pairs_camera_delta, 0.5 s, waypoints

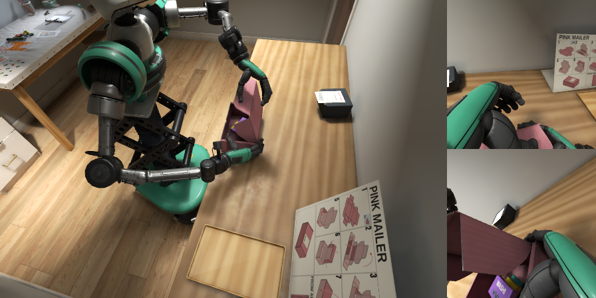R 84 -44 937, 17 -66 73, 98 20 -5, 96, tips 15 -19 118, 21 114 119, 4 114 121, -13 114 117, -28 112 97. L 98 -166 817, -13 97 21, -98 -16 10, 60, tips 16 -10 124, 21 -85 125, 4 -85 125, -12 -85 121, -27 -87 109. Base. Camera 1591, -6 -61 -79

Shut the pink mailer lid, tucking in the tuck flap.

R: position x=+0 y=+0 z=+0 thumb thumb_x=+0 thumb_y=-1 thumb_z=+0 index index_x=+0 index_y=+0 index_z=+0 middle middle_x=+0 middle_y=+0 middle_z=+0 ring ring_x=+0 ring_y=+0 ring_z=+0 little little_x=+0 little_y=+0 little_z=+0 | L: position x=-55 y=+18 z=+40 rotation rx=+6.3 ry=+6.4 rz=-5.1 grip=+1 thumb thumb_x=-1 thumb_y=+0 thumb_z=+0 index index_x=+0 index_y=+0 index_z=+0 middle middle_x=+0 middle_y=+0 middle_z=+0 ring ring_x=+0 ring_y=+0 ring_z=+0 | base forward=+0 left=+0 turn_left=+0.0
